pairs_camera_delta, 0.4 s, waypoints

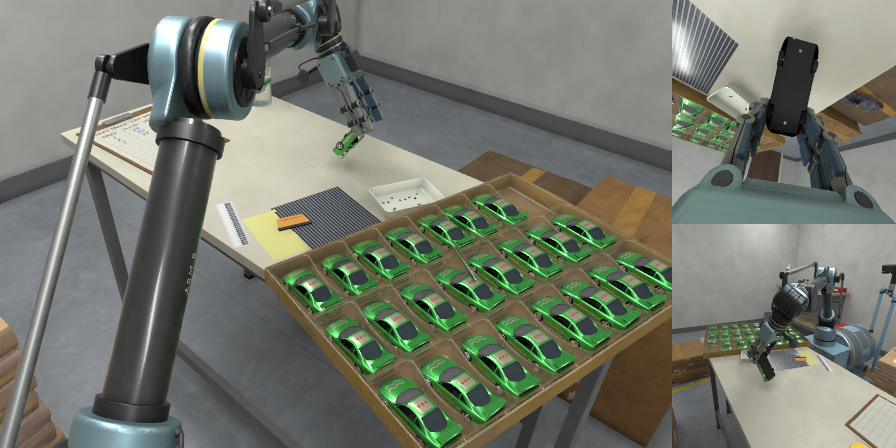R 65 -228 1230, 46 82 34, 39 -53 76, 49. Camera 643, 1 -82 -58

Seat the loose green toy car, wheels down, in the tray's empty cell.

position x=-1 y=+2 z=+2 rotation rx=-9.0 ry=+11.9 rz=-17.3 grip=-8
